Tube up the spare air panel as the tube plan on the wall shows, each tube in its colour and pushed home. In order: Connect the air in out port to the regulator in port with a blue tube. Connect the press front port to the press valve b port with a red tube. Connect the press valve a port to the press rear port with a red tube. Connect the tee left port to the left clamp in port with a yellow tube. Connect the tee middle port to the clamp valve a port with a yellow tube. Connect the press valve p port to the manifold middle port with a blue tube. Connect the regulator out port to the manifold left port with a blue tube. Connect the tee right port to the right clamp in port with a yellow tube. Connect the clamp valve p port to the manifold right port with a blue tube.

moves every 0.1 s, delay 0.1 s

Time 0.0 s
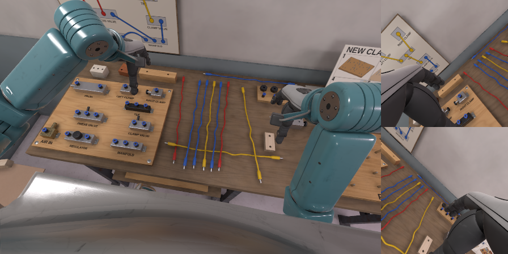C559 R557598312500600500515500599096t515488623i521606624m504606625e559608246 L464595345500600500485500401096t515512623i521394624m504394625e403578290 E509560

hold
Rm500498500
Ri498500500m500481499
Ri496500500m500456485
Ri495500500m501445462
Rm502459456
Ri498500500m502482469
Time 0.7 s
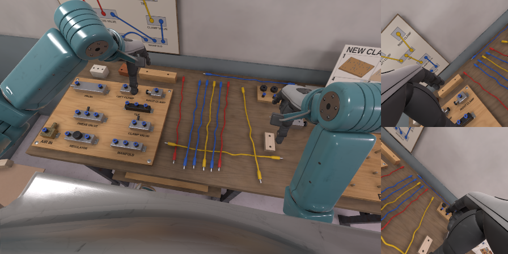C559 R557598312500600500515500599076t515488623i517605624m505553599e559608246 L464595345500600500485500401096t515512623i521394624m504394625e402578290 E509560

Rm501496487
Rm500499494
Rm500500495
Lm500502500
Li498500500m500519499
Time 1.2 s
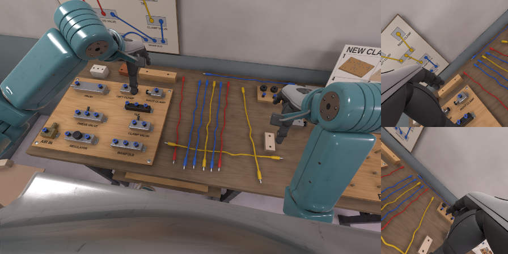C559 R557598312500600500515500599072t515488623i516605624m506543575e559608246 L464595345500600500485500401096t515512623i521394624m504394625e403578290 E509560

Li496500500m500544485
Li495500500m501555462
Lm502541456
Li498500500m502517469
hold
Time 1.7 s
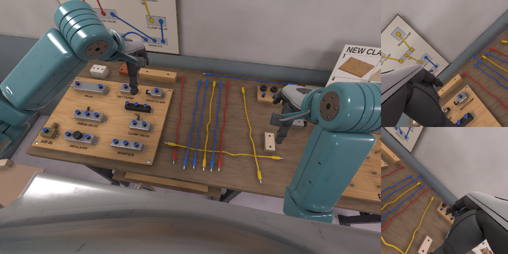C559 R557598312500600500515500599072t515488623i516605624m506543574e559608246 L464595345500600500485500401072t515512623i516396624m505455585e403578290 E509560

Lm500501494
Lm500500495
R500500501500499500500
R499500503500496498500
R499499507501491496500
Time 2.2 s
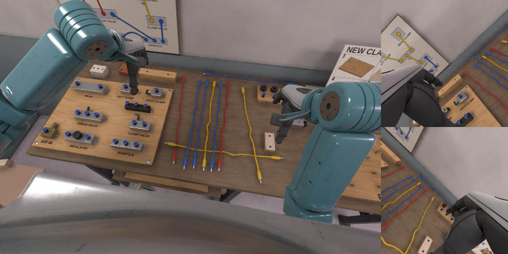C559 R557598312500600500513500599072t515488623i516605624m506543574e559608247 L464595345500600500485500401072t515512623i516394624m506456574e403578290 E509560

R498498511502484493500
R498498516503478490500e524497509
R497498519503472488500e531495511
R498499521503468486500e535492513
R499499522503464484500e538489513
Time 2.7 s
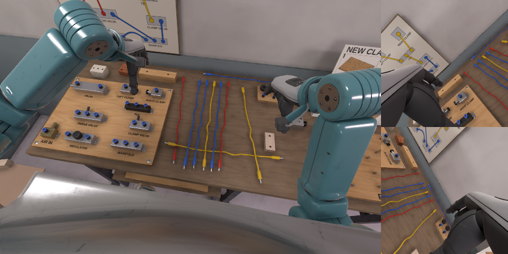C559 R556598320516598507476497597072t515488623i516605624m506543574e568606251 L464595345500600500485500401072t515512623i516394624m506456574e402578290 E509560

R501499521503462484500e542485514
R504499521503460485500e545480513
R508499519502460486500e547476512
R513497517502461487500e549471510
R519494516503463490500e549467508
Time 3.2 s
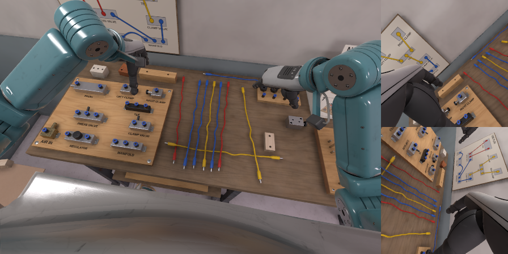C559 R559597332530591529420508559072t515488623i516606624m506543574e589597259 L464595345500600500485500401072t515512623i516394624m506456574e402578290 E509560

R524490514503466493500e548464504
R528485512504470496500e545461500
R531479510505475499500e542459495
R534474509507479502500e538459491
R535469508509484504500e533461488
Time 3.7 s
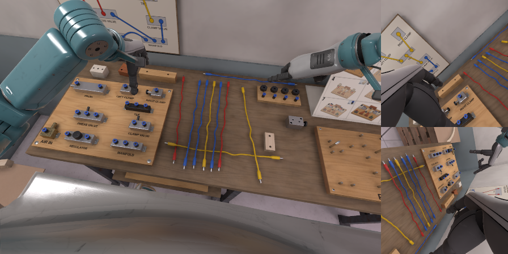C559 R572589339517585550401514510072t515488623i516606624m506543574e613578261 L464595345500600500485500401072t515512623i516394624m506456574e402578290 E509560

R536464508510488505500e529463486
R535462507511491505500e524465485
R534461506512495506500e520470483
R532463504512497506500e516474483
R528467502511499505500e512480485
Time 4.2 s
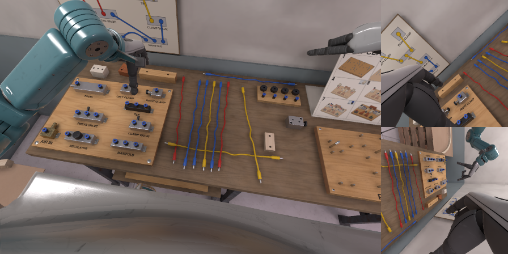C559 R591567344499573569400504494072t515488623i516606624m506543574e630556252 L464595345500600500485500401072t515512623i516394624m506456574e402578290 E509560

R523472502509500503500e509483487
R517479501507501502500e506488491
R511487501505501502500e504493494
R505495500502500501500
R501499500
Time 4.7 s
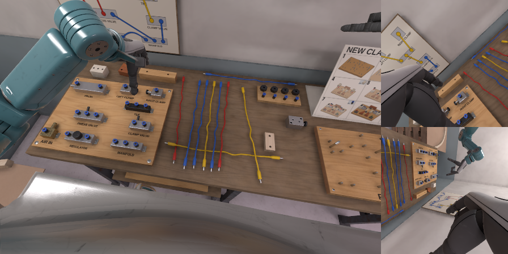C559 R599557345496564576400500495072t515488623i516606624m506543574e633551248 L464595345500600500485500401072t515512623i516394624m506456574e402578290 E509560

hold
hold
hold
Rt500504501i500496501 L497498504500501500500t500499500i500501500
Rt500510501i500491501 L493495508500503501500t500490503i500509503m500501499
Rt500511501i500488501 L488492513499509504500t500498500i500501500m500501500
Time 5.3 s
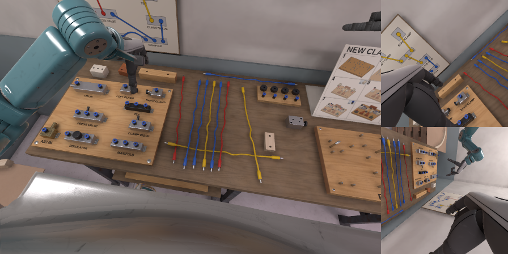C559 R599557345496564576400500495068t515490624i516603625m506543574e632551248 L463594347500600500484500401070t515511623i516396624m506456574e402578290 E509560

Rt500511500i499487496 L485491517498515506500t500495501i500505501
Rt500510495i499487489 L484489519497522508500t500496500i500503500m500500501
Rt500512488i501487483 L484489519498528509500t500493500i500504499
Rt500512483i501489487 L484488519499531509500t500491500i500505499
Rt501510487i502490493 L484489518500532507500i500505498
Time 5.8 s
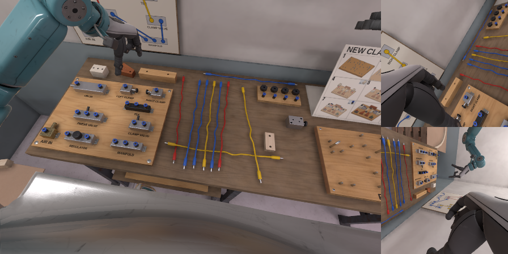C559 R599557345496564576400500495036t516510617i516579611m506543574e633551248 L455589355486599499451492413055t515502626i516406627m506457574e399570293 E509560

Rt501511493i501491499 L484488517502533506500t500496497i500508490
Rt501510498i501495500 L485487516504533504500t500493492i500510484
Rt500503499i500496499 L486484513507532503500t500489485i500509484
Rt500509497i502488495m500500498 L488481510510532501500t500490485i500503492
Rt500500499i500499500m500500501 L490478506512531500500t501490489i501504496
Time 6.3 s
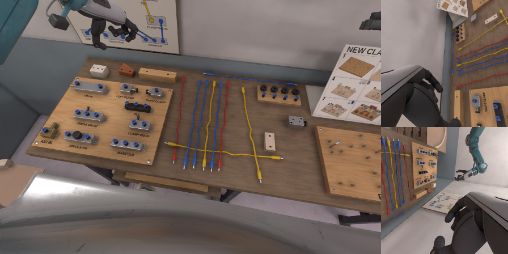C559 R599557345496564576400500495018t517523607i517569607m506543574e633551248 L447582364482597515412491454033t516487614i516421609m506457574e396562295 E509560

Rt501501500m500500501 L492476504514529499500i501504499
L493474503516528498500t501493498i500504499
L494474502518527496500i500505500
L493475502521525496500t500498500i500505500
L492476502523523495500t500499500i501505500
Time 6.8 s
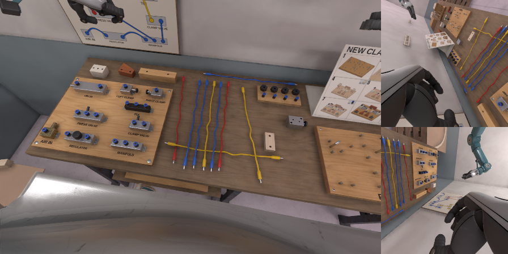C559 R599557345496564576400500495016t518525606i517568608m506543574e632551248 L444567367504586551400501507020t517477606i517428608m506457574e391559292 E509560

L493478502523520495500
L494481502521516496500t500499500
L496487502516512497500t500497499i500505499m500500499
L498492501510507498500t500491497i501510496m500500497
L499496501505503499500t500501500i500501500m500499500
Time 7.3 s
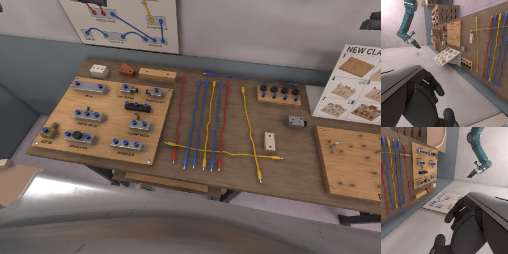C559 R599557345496564576400500495016t518525606i517568608m506543574e633551248 L442558369525566571405500532015t517475606i517433607m506457574e389561289 E509560

Lt500501501i499496501m500500501
Li499494502
hold
hold
R500502500 L500502500
R500507500e498513502 L500508500e503509502
